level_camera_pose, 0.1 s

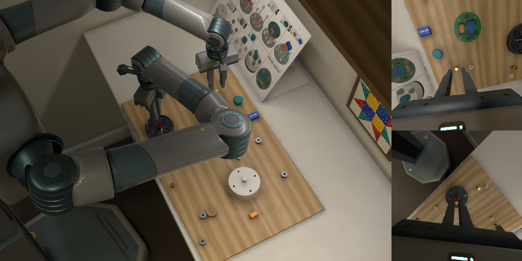R -163 1437 931, 0 100 -1, 44 0 90, 12. L 33 1476 1066, 0 100 -1, -94 0 -33, 29. Base. Camera 1534, -2 86 52, 100 2 0
R459859483500600499544500590012 L508869517500600499406500467029 B500500500

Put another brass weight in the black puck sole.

R455859485500600500546500589010
